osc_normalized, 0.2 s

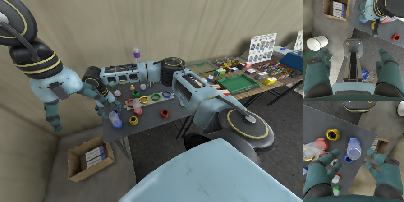R 507 -81 172, 0 0 -100, 0 100 0, 60, tips 19 -38 131, 19 38 131, -19 38 131, -19 -38 131. L 381 -1 384, 0 0 -100, 0 -100 0, 112, tips 19 66 131, 19 -66 131, -19 -66 131, -19 66 131. Base. Camera 115 -50 630, 51 -41 -76, -63 -78 0

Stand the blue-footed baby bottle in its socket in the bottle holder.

[0.098, 0.005, -0.114, 0.000, 0.000, 0.000, 0.10, 0.000, 0.016, 0.000, 0.000, -0.017, 0.000, 0.000, -0.017, 0.000, 0.000, 0.017, 0.000, 0.000, 0.000, 0.000, 0.000, 0.000, 0.000, -1.00, 0.000, 0.000, 0.000, 0.000, 0.000, 0.000, 0.000, 0.000, 0.000, 0.000, 0.000, 0.000, 0.000, 0.000, 0.000]
